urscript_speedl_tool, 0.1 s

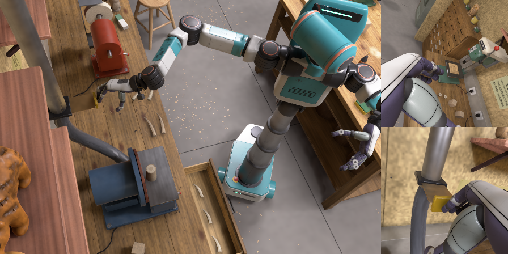R -235 1223 795, -42 85 -32, -90 -34 28, 67, tips 15 2 122, 18 80 123, 4 89 123, -12 93 120, -28 92 103. L 564 1015 515, -94 32 -11, -24 -39 89, 93, tips 15 10 122, 21 -103 119, 4 -105 123, -13 -106 119, -28 -101 98. Camera 1897, 7 87 50, 100 -8 0

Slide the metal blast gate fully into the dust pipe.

speedl(in_tool([0.053, 0.093, 0.066, 0.00, 0.00, 0.00]), a=5) # right
rq_move(43) # right
set_thumb([0.000, 0.000, 0.000]) # right
set_index([0.007, 0.022, -0.009]) # right
set_middle([0.005, 0.010, -0.001]) # right
set_ring([0.000, 0.000, 0.000]) # right
set_little([0.000, 0.000, 0.000]) # right
speedl(in_tool([0.003, -0.007, 0.005, 0.00, 0.00, 0.00]), a=5) # left
rq_move(0) # left
set_thumb([0.000, 0.000, 0.000]) # left
set_index([0.000, 0.000, 0.000]) # left
set_middle([0.000, 0.000, 0.000]) # left
set_ring([0.000, 0.000, 0.000]) # left
set_little([0.000, 0.000, 0.000]) # left
